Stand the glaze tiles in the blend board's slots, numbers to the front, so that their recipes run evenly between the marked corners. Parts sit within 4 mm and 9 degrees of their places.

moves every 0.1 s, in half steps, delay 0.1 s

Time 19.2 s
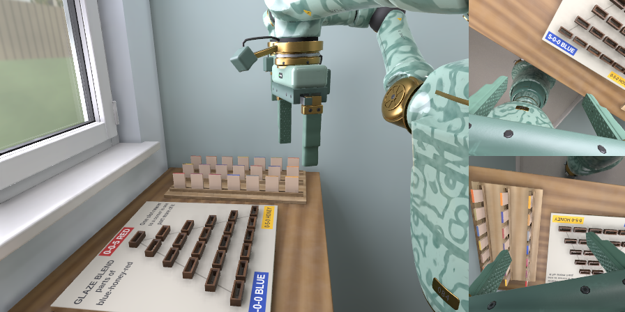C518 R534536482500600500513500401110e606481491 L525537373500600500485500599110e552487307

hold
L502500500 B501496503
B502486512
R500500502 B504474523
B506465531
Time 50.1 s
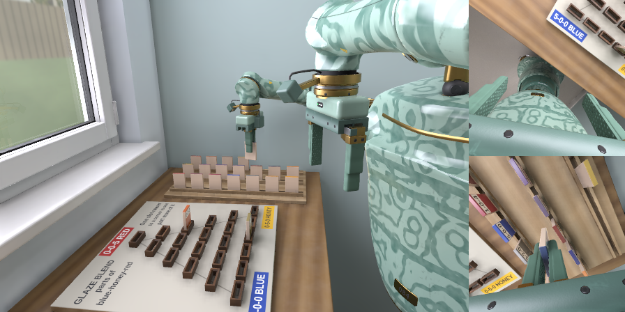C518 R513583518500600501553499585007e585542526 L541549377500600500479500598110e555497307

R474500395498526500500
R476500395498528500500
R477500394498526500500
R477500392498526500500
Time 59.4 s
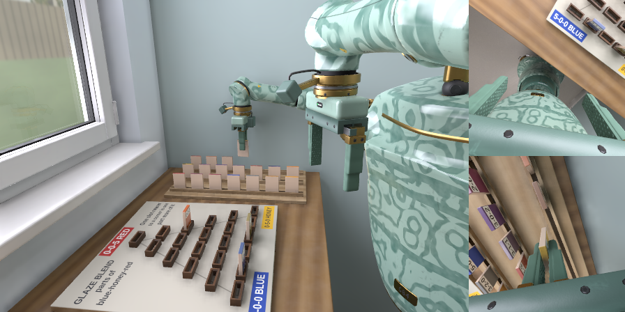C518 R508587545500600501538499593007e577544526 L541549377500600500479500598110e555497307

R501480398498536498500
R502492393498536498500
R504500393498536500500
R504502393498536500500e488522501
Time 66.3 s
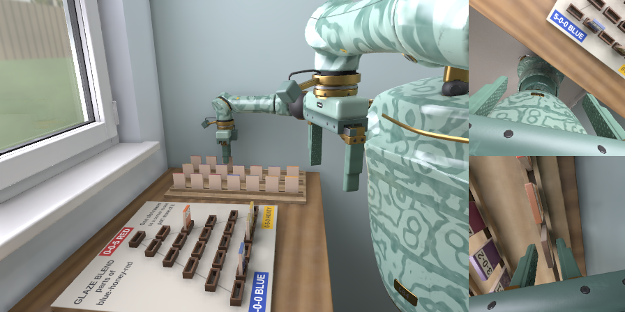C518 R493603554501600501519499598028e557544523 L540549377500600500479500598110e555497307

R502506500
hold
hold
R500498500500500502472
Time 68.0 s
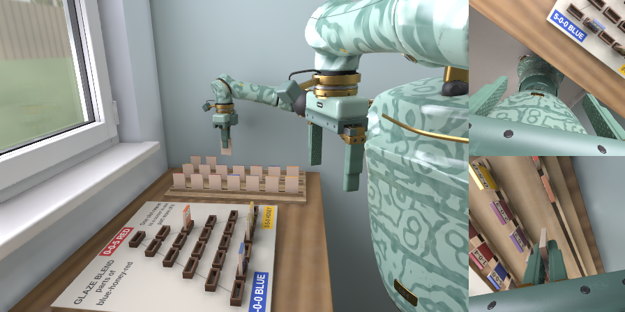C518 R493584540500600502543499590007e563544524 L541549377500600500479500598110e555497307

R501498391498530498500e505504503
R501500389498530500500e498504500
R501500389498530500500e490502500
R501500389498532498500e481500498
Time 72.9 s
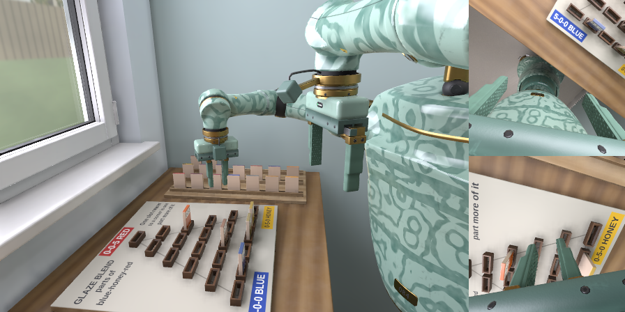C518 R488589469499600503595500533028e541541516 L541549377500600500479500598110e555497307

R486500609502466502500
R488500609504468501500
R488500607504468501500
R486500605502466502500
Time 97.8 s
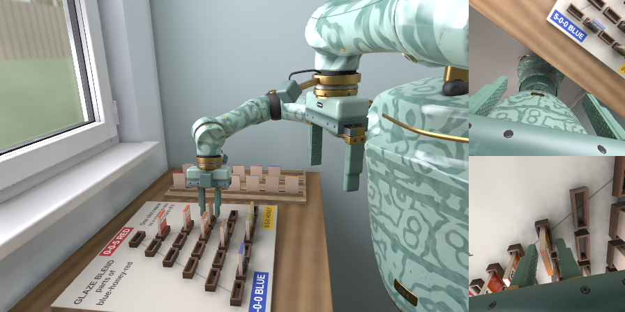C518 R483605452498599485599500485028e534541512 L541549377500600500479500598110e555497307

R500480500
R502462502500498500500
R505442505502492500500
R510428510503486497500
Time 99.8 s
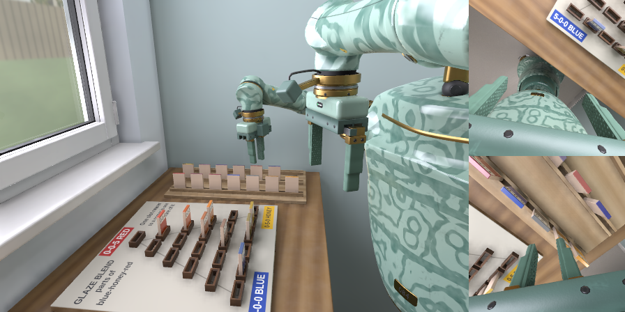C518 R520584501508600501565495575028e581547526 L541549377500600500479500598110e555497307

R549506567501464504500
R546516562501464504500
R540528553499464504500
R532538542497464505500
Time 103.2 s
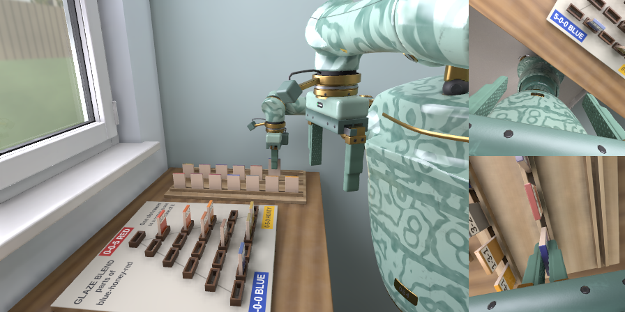C518 R534597522499600500524500597007e607550521 L541549377500600500479500598110e555497307

R459430453500524500500e443482518
R443452434500528498500e425492522
R436476422500528498500e410500519
R435490416498528500500e409504513
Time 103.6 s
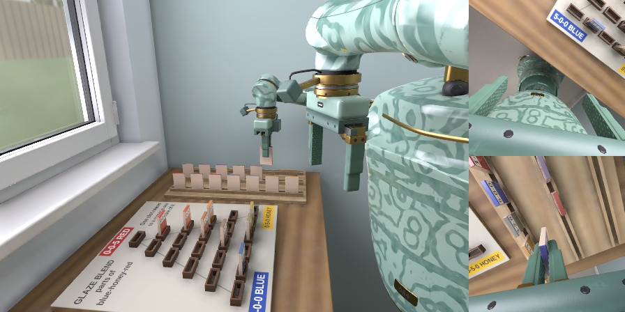C518 R525584510500600501542499591007e596546524 L541549377500600500479500598110e555497307

R437496413498528502500e403506506
R440498413498528502500
R444500410498528500500
R447500405498528500500
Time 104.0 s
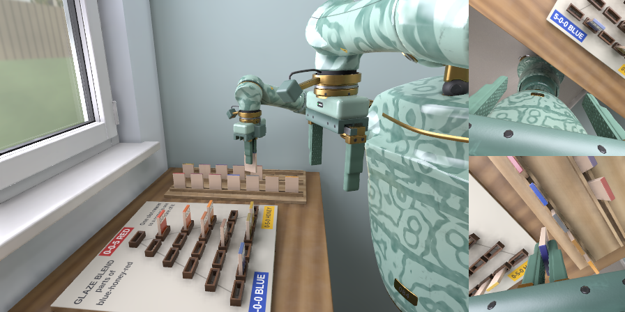C518 R511583491500600501560499580007e575547526 L541549377500600500479500598110e555497307

R449498403498528500500
R455498403498526500500
R458500401498526500500
R460500398498528500500
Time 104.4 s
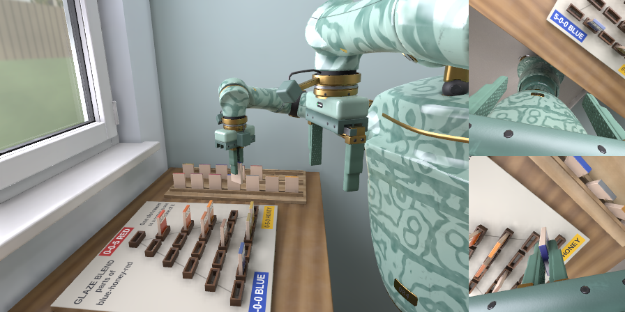C518 R499583468501600501577499563007e547541519 L541549377500600500479500598110e555497307

R464500399498528500500
R470498398498528502500
R474498395498528500500e419482437
R475500393498528500500
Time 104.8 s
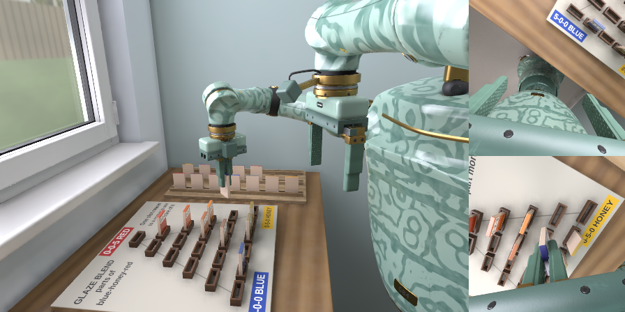C518 R493583448500600502588499548007e533538510 L541549377500600500479500598110e555497307

R479500394498528500500
R485498393498528500500
R487498392498528500500
R492500393498528500500
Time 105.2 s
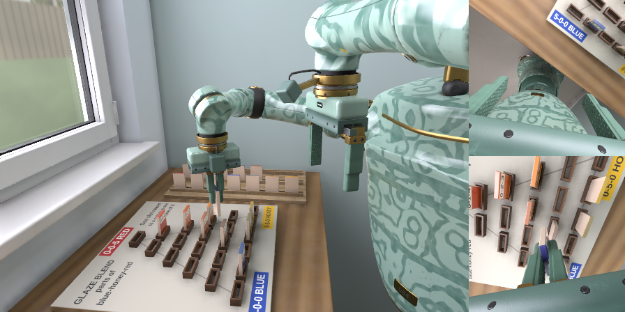C518 R489583422501600502597499525007e513536489 L541549377500600500479500598110e555497307

R495504393498528500500
R498516396498528500500
R500532402498528500500
R501550428498528500500
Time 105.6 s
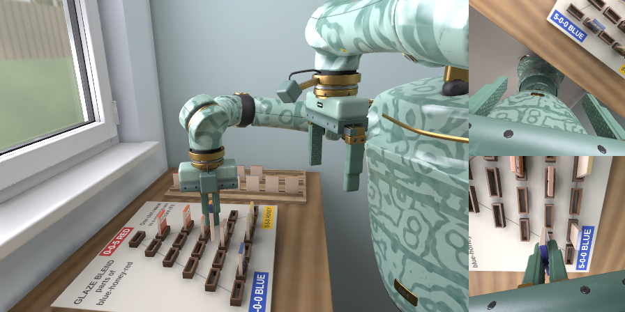C518 R488587399501600502600499504007e504539469 L541549377500600500479500598110e555497307

R501560457498528500500
R500556482498524500500
R501540496500518500500
R500520500500510500500
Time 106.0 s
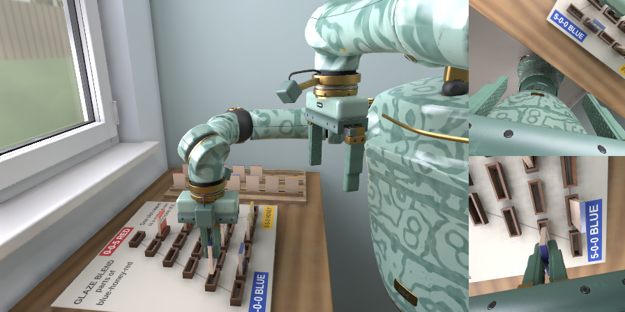C518 R488598393501600501599499488007e503546464 L540549377500600500479500598110e555497307

hold
hold
hold
R498504500502500500500
R496508501504500499500
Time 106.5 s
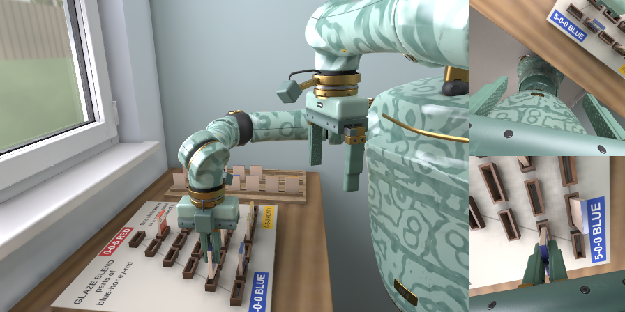C518 R488599393501600501599499485007e503548464 L541549377500600500479500598110e555497307

R498518500
R500524500
R502522500500500502500
R502516500500500502521
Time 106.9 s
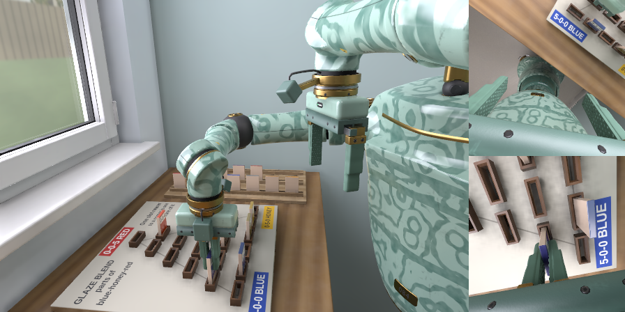C518 R488604393501600503599499485007e503549462 L541549377500600500479500598110e555497307

R502508500500500500500
R500502500
hold
R500496500
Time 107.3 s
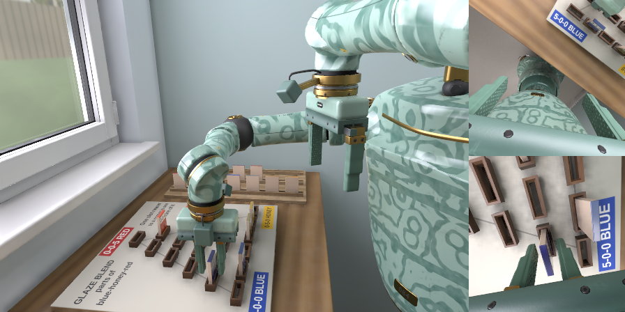C518 R488606393501600503599499485028e503551462 L541549377500600500479500598110e555497307

R502478502
R503456503
R503436516500492500500
R505428534502484500500
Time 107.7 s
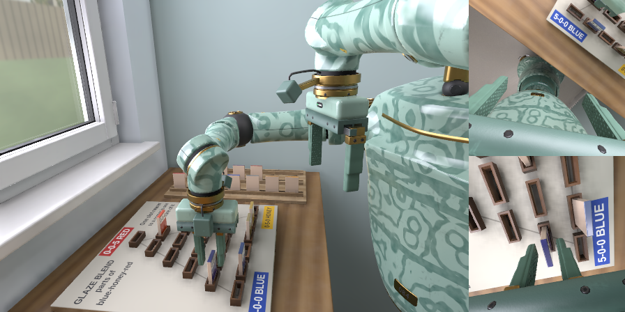C518 R488599394501600503599499485028e503548463 L540549377500600500479500598110e555497307

R508444566504476499500
R510468594504470499500
R513486610503468497500
R516494613503466497500
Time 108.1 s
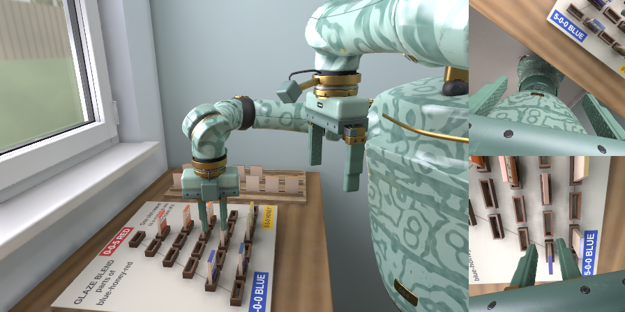C518 R489589410501600505600499505028e506540475 L540549377500600500479500598110e555497307

R519498610504466499500
R519500610504468499500
R519502610505468497500
R522500612503466497500
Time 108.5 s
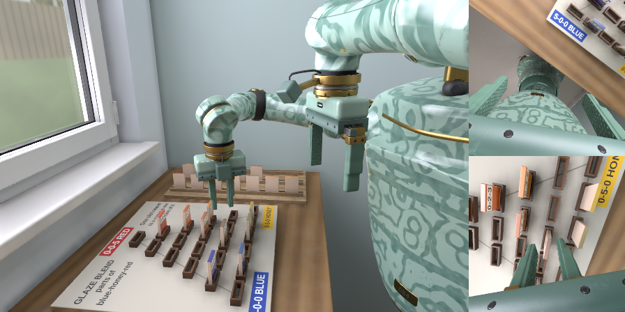C518 R493589434500600507596498529028e518538495 L541549377500600500479500598110e555497307

R524500611503466497500
R525500609503468497500
R525500609502468498500
R525502609502466498500
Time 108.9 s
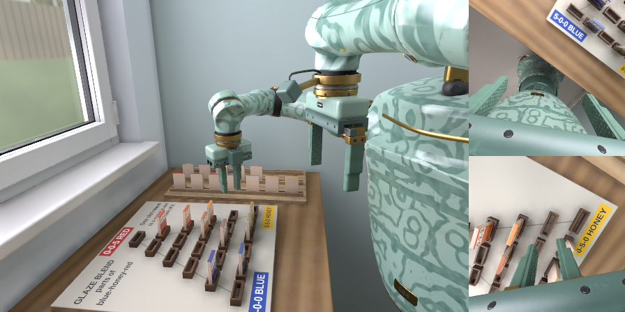C518 R498588458501600508585495552028e535539512 L541549377500600500479500598110e555497307

R529502608501466496500
R529500608499468496500
R531498608500468498500
R534500609500466498500e593526523
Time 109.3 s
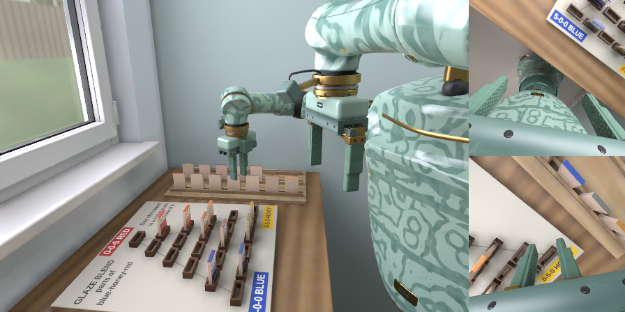C518 R504589481501600506569495572028e556544523 L540549377500600500479500598110e555497307

R536500609500466498500e589524514
R535500605500468498500e581514507
R537502605498468500500e576504502
R538504602498468498500e569498500
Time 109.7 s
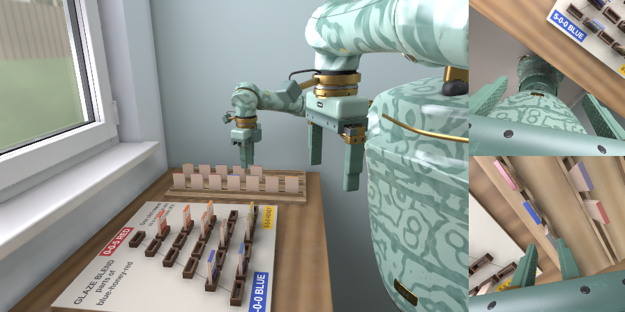C518 R511589504501600504549496587028e576548526 L541549377500600500479500598110e555497307

R536508593498468498500e561498497
R529516578498468500500
R520522553498472500500
R512524528500478500500
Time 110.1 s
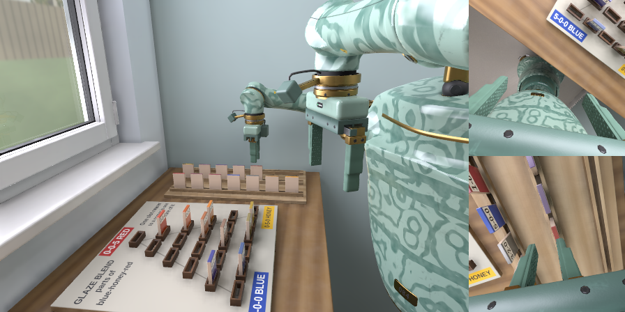C518 R518592523500600500524500597028e590548525 L541549377500600500479500598110e555497307

R504514511500488500500
hold
hold
R502500500
R502502500
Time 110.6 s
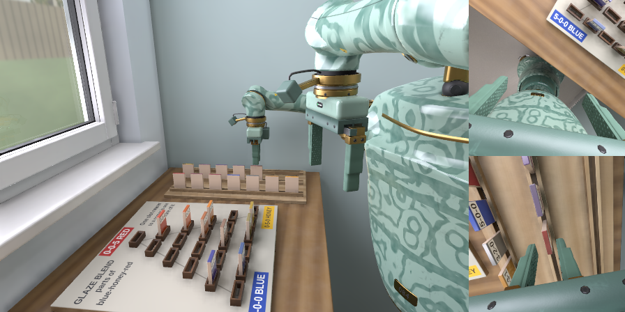C518 R519594525500600500519500598028e591548525 L541549377500600500479500598110e555497307

R500516500
R500532500
R500544502
R502546502e502522498
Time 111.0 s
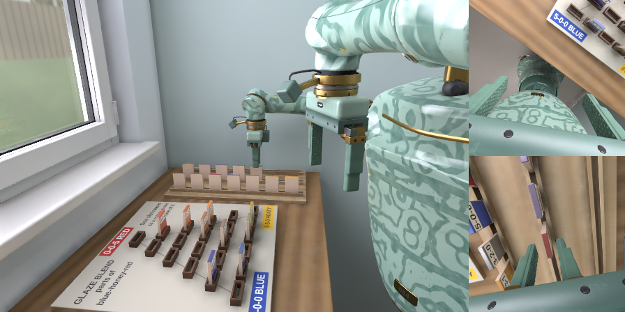C518 R519598525501600500519500598028e591549525 L541549377500600500479500598110e555497307

R502534500
R500518500
hold
R500500500
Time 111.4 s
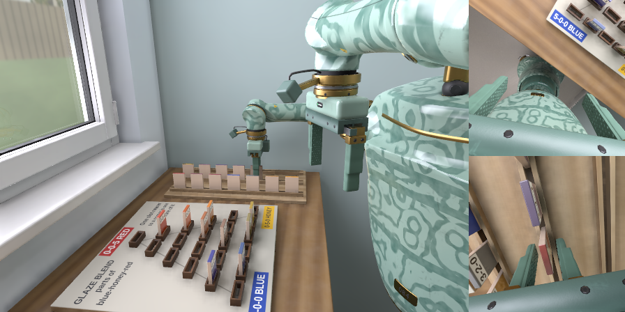C518 R519606525501600500519500598028e592552525 L541549377500600500479500598110e555497307

R500500500500498500472
hold
hold
hold
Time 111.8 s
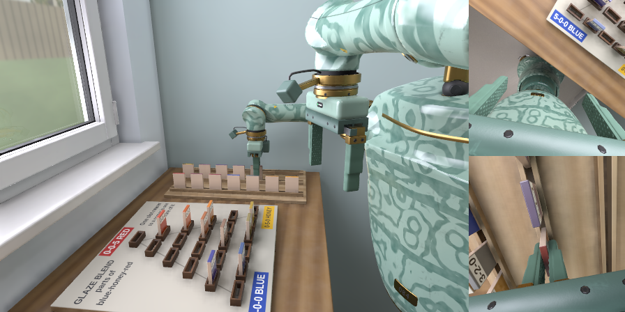C518 R519606525501600500519500598007e591552525 L541549377500600500479500598110e555497307

R502496500
R502484500
R502466500500502500500
R500444498500510500500
R496426493500518500500
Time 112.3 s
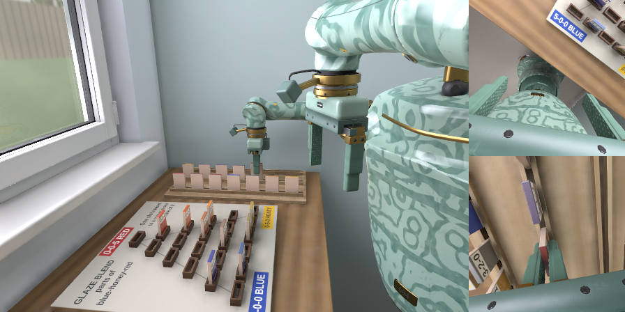C518 R519601525500600500520500598007e591550525 L541549377500600500479500598110e555497307

R486420472500528500500e477482505
R472426447500534500500e456488505
R457448425500536500500e438494505
R448474409500534500500e423502502
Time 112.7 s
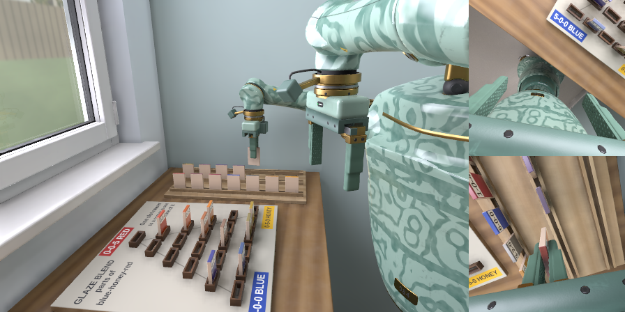C518 R516586519500600500538500592007e586547526 L541549377500600500479500598110e555497307

R443490404500534500500
R445498403498536500500
R447500403498536500500
R447500403498534500500
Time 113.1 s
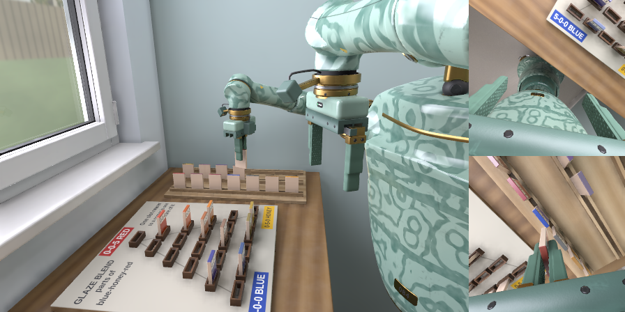C518 R504583499500600501562499579007e568546525 L541549377500600500479500598110e555497307

R445498403498534500500
R445498403498536500500
R444500401498536500500
R442500402498536502500
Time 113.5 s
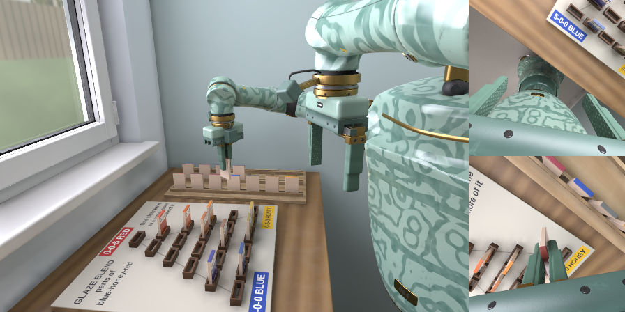C518 R492583478501600502580498560007e548541520 L541549377500600500479500598110e555497307

R445500403498536502500
R445500403498536500500
R444500401498536500500
R445504403498534500500e427490426
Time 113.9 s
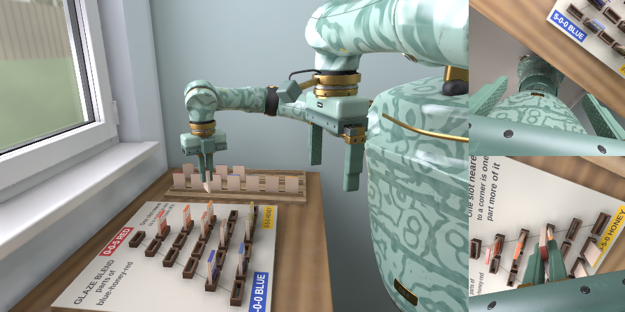C518 R480583456501600502593499535007e529538507 L541549377500600500479500598110e555497307

R445514405498534502500
R448528411498536502500
R462548435498536500500
R475562460500536500500
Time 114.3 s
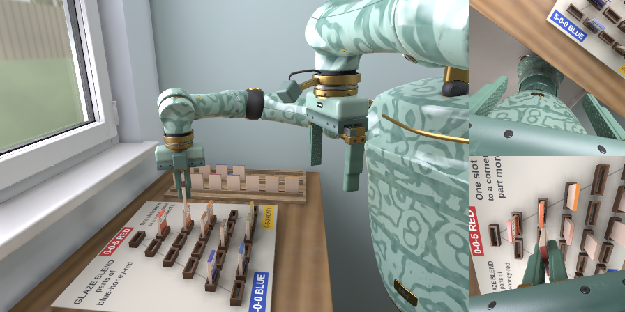C518 R468586436501600501600499510007e514537490 L540549377500600500479500598110e555497307

R488556482500530500500
R497540497498522502500
R500522502498514502500
hold
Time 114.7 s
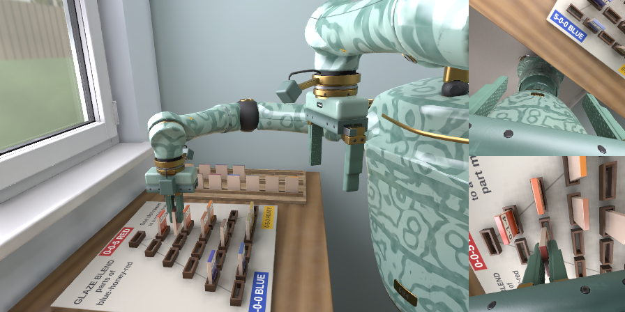C518 R465597430501600501599499487007e511544485 L540549377500600500479500598110e555497307

hold
hold
R502506502502500500500
R502516502
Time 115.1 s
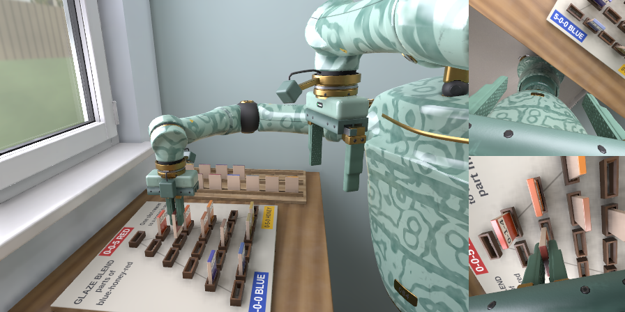C518 R465599430501600502599499485007e511545485 L541549377500600500479500598110e555497307

R502524500
R502526500
R502522502
R500516502500500500521
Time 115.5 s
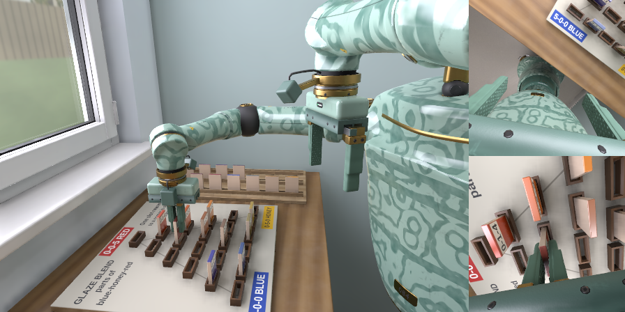C518 R465604430501600502599499485007e511547485 L541549377500600500479500598110e555497307

R500508500
R502502500
hold
R502494502
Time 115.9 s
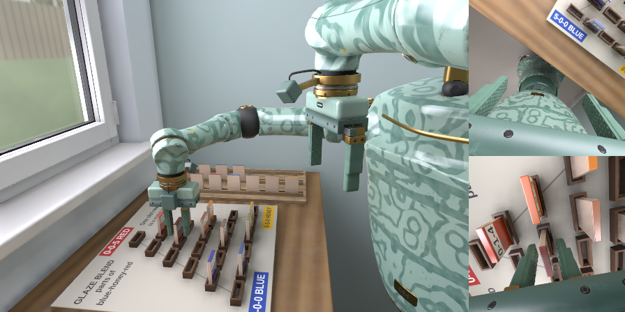C518 R465606430501600502599499485028e511548485 L541549377500600500479500598110e555497307

R500478500
R500458500
R503436505500492500500
R509420514500484500500
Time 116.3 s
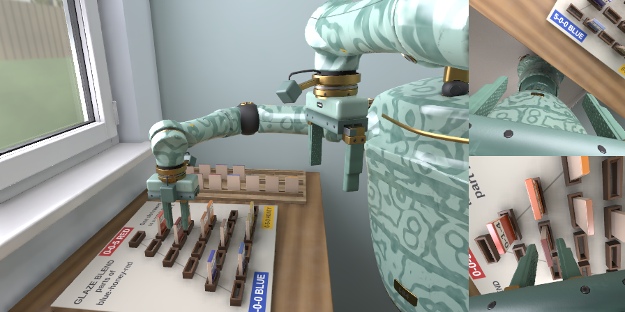C518 R465597431501600502599499487028e511544486 L540549377500600500479500598110e555497307

R518424537500474500500
R526440564500466500500
R532464581500464500500
R538482590500464500500
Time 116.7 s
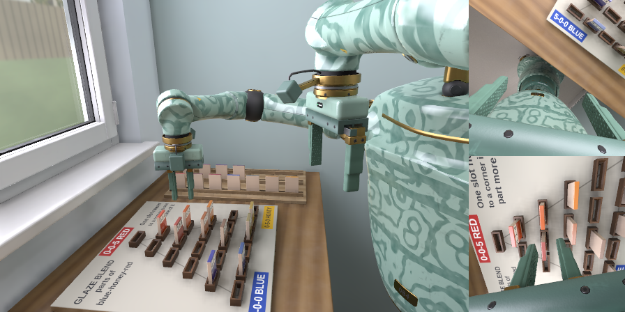C518 R469585441500600501600500507028e515538492 L541549377500600500479500598110e555497307

R538494594502464500500
R538498594502464500500
R538500592500464500500
R538500594500464500500
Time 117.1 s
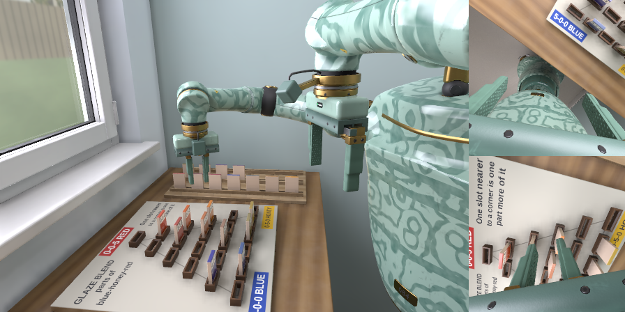C518 R477583461500600501594500534028e529537507 L540549377500600500479500598110e555497307

R538500594502464500500
R538500594502464500500
R538500592502464500500
R536498593502464500500
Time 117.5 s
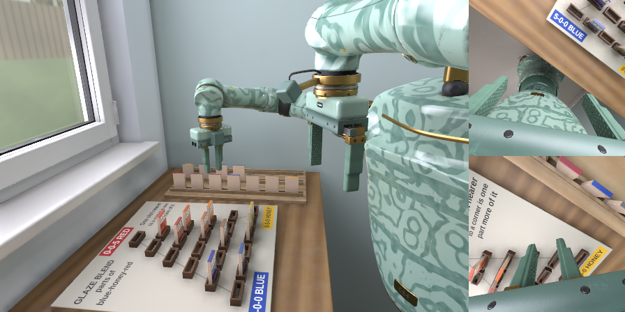C518 R485584482500600501581500558028e544540518 L541549377500600500479500598110e555497307

R536498593502466500500
R538500594500464498500
R538500594500464498500
R538500594502464500500
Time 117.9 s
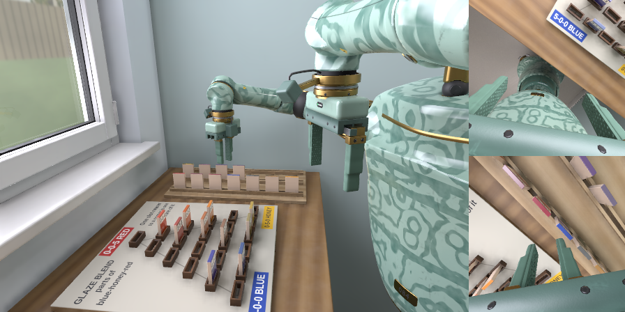C518 R493584502500600500563500578028e559544523 L541549377500600500479500598110e555497307

R538506592502464500500e552516512
R535514589502464500500
R528530574502464500500
R522542557502464500500
